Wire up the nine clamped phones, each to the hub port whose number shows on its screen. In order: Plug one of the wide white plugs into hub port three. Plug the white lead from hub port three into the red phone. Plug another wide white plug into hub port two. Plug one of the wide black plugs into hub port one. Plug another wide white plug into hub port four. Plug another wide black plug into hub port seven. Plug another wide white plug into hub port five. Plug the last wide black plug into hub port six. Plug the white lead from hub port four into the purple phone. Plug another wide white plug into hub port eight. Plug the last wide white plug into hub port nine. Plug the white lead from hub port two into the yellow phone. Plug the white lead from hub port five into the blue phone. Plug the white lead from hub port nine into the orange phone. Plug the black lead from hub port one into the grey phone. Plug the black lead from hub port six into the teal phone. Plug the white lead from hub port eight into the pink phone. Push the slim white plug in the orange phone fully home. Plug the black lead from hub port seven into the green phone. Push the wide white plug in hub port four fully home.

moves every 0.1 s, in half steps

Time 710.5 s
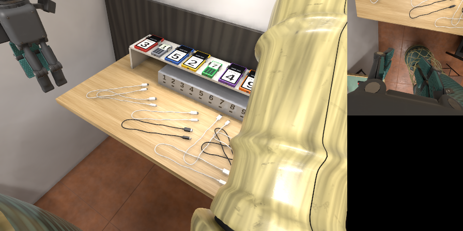C546 R432569348500600499575500434057e551501338

R537540610502518499500
R537542610502520499500
R538542610502520499500
R538540610503520501500
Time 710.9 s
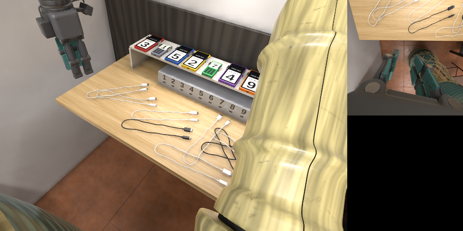C546 R441578372500600499565499424040e555508340

R537540610503520501500
R537540612502520499500
R537542612502520499500
R537542612502520499500e497540519
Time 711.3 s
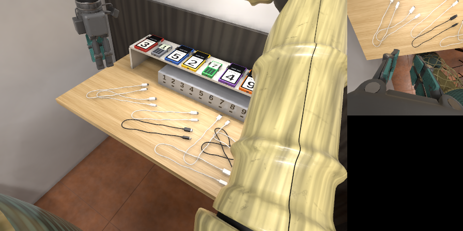C546 R449587396500600499553500415040e556515343

R537542612502520499500
R537542612502520499500
R537544610502520499500
R534552605502518499500
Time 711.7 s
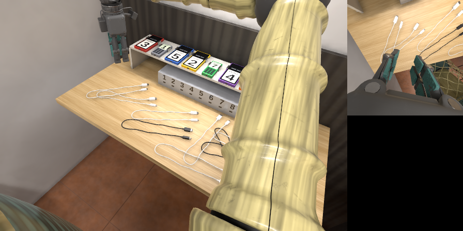C546 R457597420500600499539499408040e553524348

R532564599503518501500
R529578587503516501500
R526590578502514499500
R519600563504510498500
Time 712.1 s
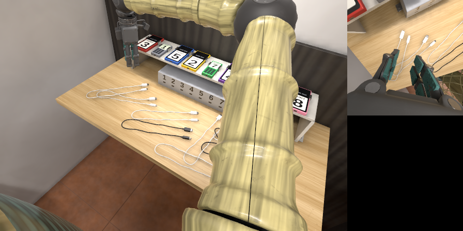C546 R464614438500600499529499404040e547536353

R514602550504508498500
R510584535503506501500
R507560523503504501500
R503534514502504499500
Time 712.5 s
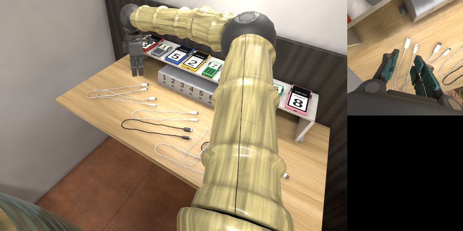C546 R466631445500600500525500403040e544547357

R500518506
hold
hold
hold
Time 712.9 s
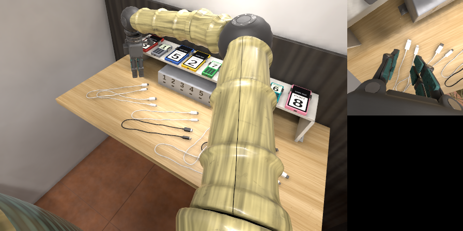C546 R466632446500600500524500403040e543549357

hold
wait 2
R497498499
hold
hold
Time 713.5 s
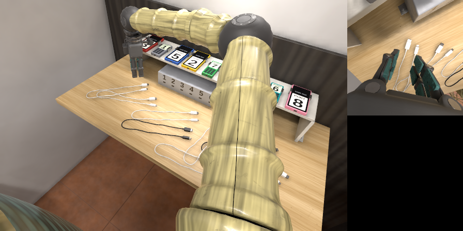C546 R466632446500600500524500403040e543548357

R500500500
R500502500500500500481
R502518499
R504536498
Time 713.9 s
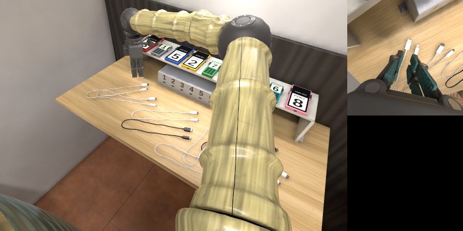C546 R466635446500600500524500403021e543549357

R506556500500502500500
R506566500
R504560498
R500542500
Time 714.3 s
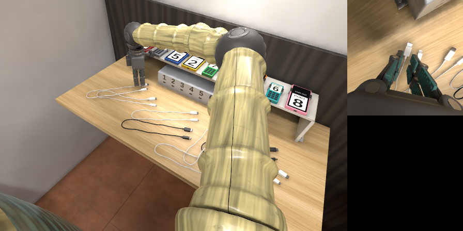C546 R468647446500600500523500403021e542556358

R500530500
R500524500
R500514500
hold
R500506500500502500479
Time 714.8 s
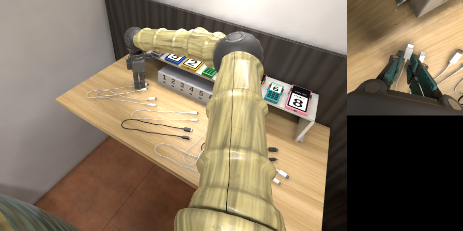C546 R468651446500600500524500403020e542559358

hold
hold
hold
hold
hold
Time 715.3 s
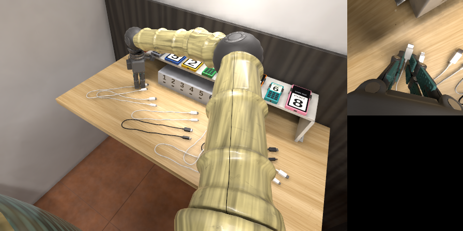C546 R468651446500600500523500403015e542559358

R499486498
R503464497500498500500
R514432486500492500500
R528416469500482500500
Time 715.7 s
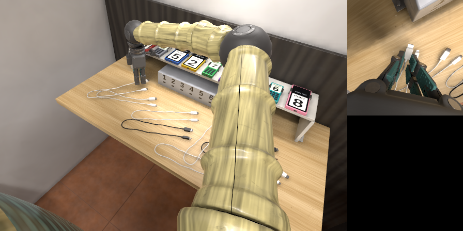C546 R469641444501600500527500404015e545554357

R552432448500470500500
R571460430498458501500
R584486420498452501500
R587502417498450501500
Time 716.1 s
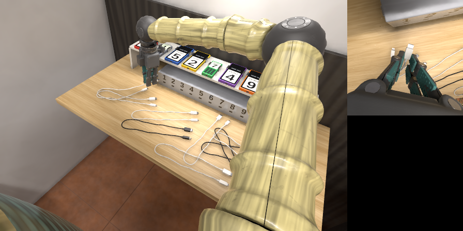C546 R485634429500600501555501417015e565546348

R586508415497450499500
R584510416497450499500
R584520431497454499500
R577534451497460499500
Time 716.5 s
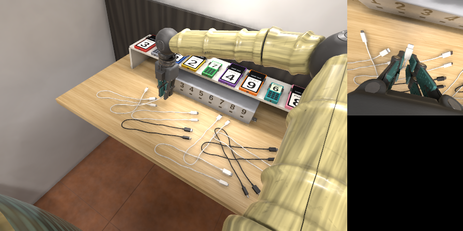C546 R503637413500600501581500441015e586545336

R554542484497476499500e538530476
R531540511
R513526516500498500500
R504514509
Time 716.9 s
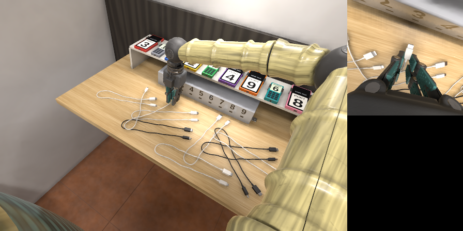C546 R509645414500600500585500447015e590550333

hold
hold
hold
hold
hold
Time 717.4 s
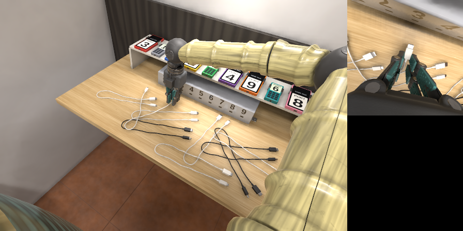C546 R509645414500600500585500447015e590551333

R508500519
R513500538
R516500543500502500500
R514500540
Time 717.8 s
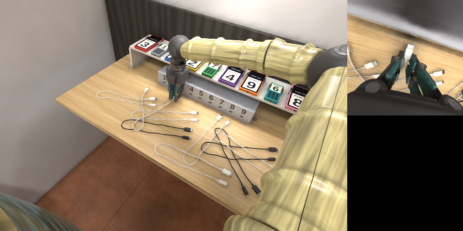C546 R512645421500600500584500446015e588551335

R513498531
R511498521
R506500510
R504500505501500497500
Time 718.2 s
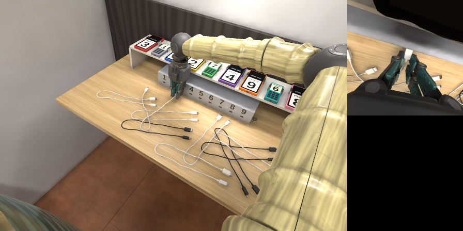C546 R514645425500600500584500446015e587552336

hold
hold
R505500507
R506500510
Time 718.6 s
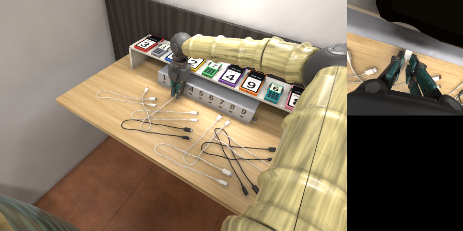C546 R514645425500600500584499447015e586552336

R508500514
R509500516
hold
hold
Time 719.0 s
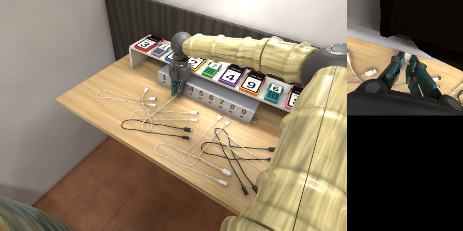C546 R514645426500600499584499446015e586552337

R504500505
R499500498
hold
R499500498
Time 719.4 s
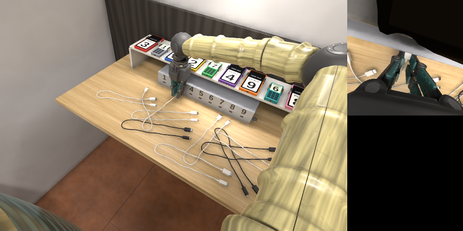C546 R514645426501600500584500447015e586552337

hold
hold
R499500498500500500513
hold
hold
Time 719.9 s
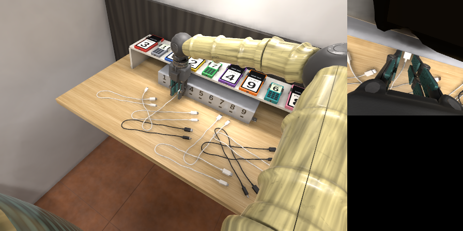C546 R514645426501600500585500447028e586552336

hold
R497490497
R494474492
R477456492500498500512
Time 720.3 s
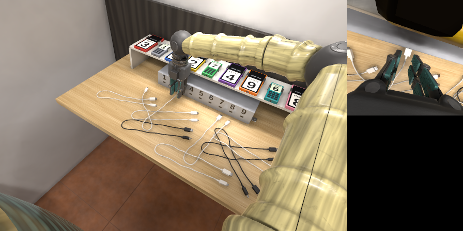C546 R513642425501600500585500447028e587551336

R452442500500492500500
R424452510500484500500
R403478522500478500500
R393500529498476501500
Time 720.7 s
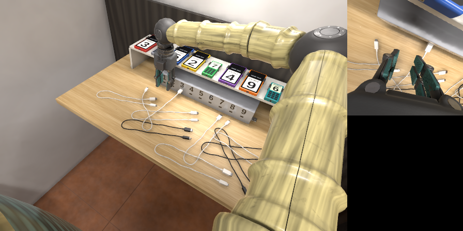C546 R496634428500600500591500458040e578546341

R396510530498476501500
R412514523500480500500
R435514516502486499500
R459512510503490501500
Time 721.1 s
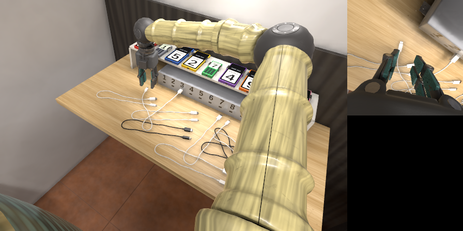C546 R479637433501600500596499470040e562549350

R477508507501494502500
R489504505
hold
R499500498
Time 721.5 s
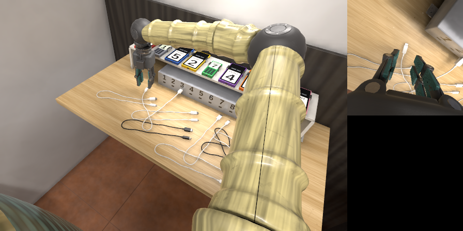C546 R477638434500600500596500472040e559550352

hold
hold
R500500500
hold
R498510501500500500483
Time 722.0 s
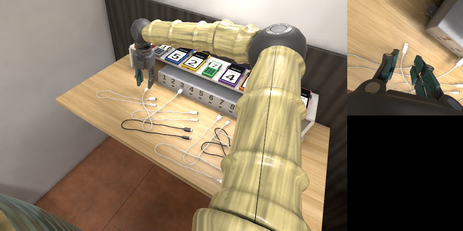C546 R477638433500600500596500472040e560550352

R496530500500498500500
R494546500
R494548502
R496542502
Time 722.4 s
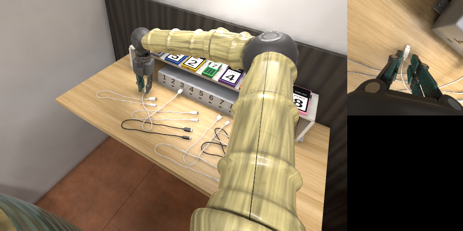C546 R476647434500600500596500473023e558555353

R497536499e495524504
R497524499e497522503
R498510501
R500504500500498500490
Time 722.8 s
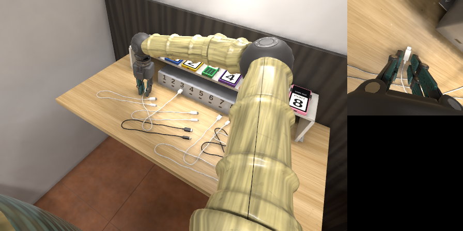C546 R476651434500600500596500473023e557558353

R500504500500498500477
hold
hold
hold
hold
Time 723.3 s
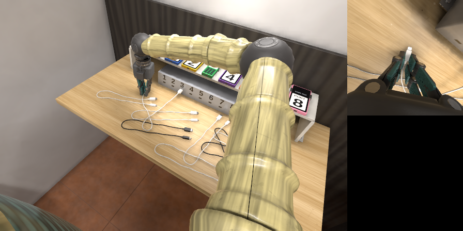C546 R476651434500600500596500474011e557559353

R498482501
R498456501
R493420505500504500500
R486394508500506500500
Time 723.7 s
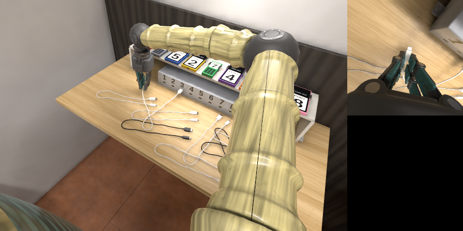C546 R475639434500600500596500472011e558554353

R479380513500508500500
R476380516500510500500
R464386528500514500500
R451406538499520498500
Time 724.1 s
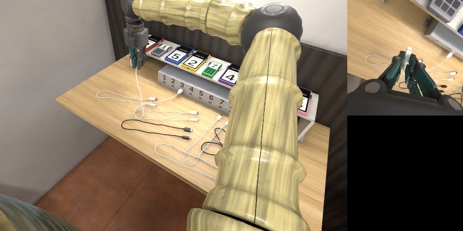C546 R468614439500600500593500463011e553541353

R432454556499526498500
R427500571500530500500
R454530566500522500500
R489532552502512499500
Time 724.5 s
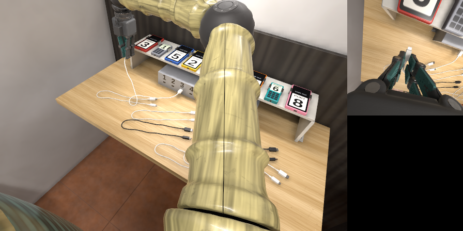C546 R457614453500600498585499448011e532543359

R508524529
R510514513503502501500
R505508507
hold
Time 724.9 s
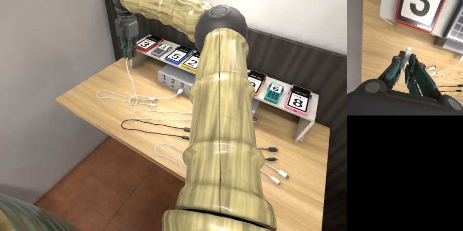C546 R458616456500600500584500446011e529546360

hold
hold
hold
hold
R506498515
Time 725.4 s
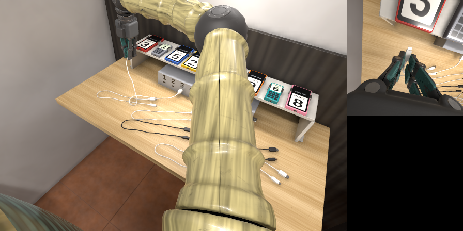C546 R458616456500600500584500446011e529546360

R512498530502500499500
R513500536
R514500533
R513498527
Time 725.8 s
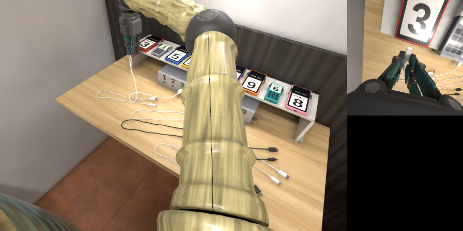C546 R461616463500600500584500446011e524548361

R512498519
R506500510
hold
hold
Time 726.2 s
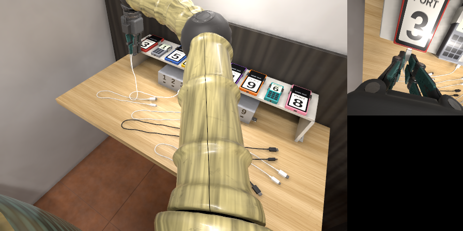C546 R462616465500600500584500446011e521550361

R506498508
R511498515
hold
hold
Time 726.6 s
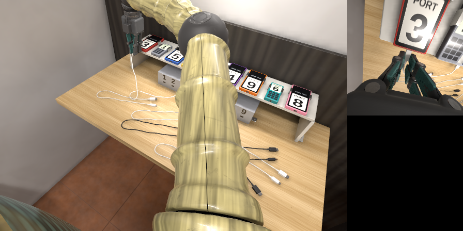C546 R463616466500600499584500446011e520550361

R503498503
R499498498
hold
R499498498
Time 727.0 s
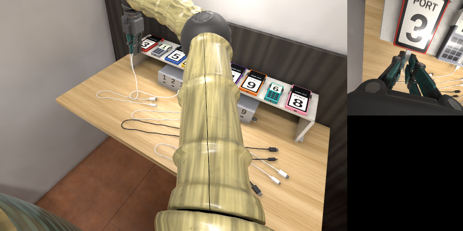C546 R463616466500600500584500446011e521550361

hold
hold
R499498498500500500516
hold
hold
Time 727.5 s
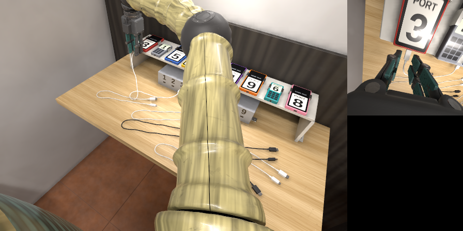C546 R463616466500600500584500446027e521550361

hold
R498490496
R495470489
R501462465500512500512
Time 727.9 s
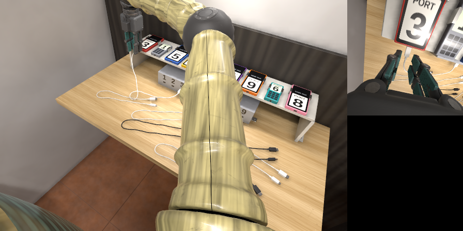C546 R462612464500600500584500446027e522548361

R519474430500534500500
R538494402500552500500
R550510389498562501500
R549530387498566501500
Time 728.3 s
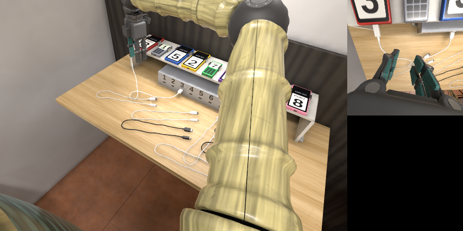C546 R470612443501600501557501418039e545538355

R545552393498562501500
R539570406496554502500
R535588423496546502500
R526590442498536501500
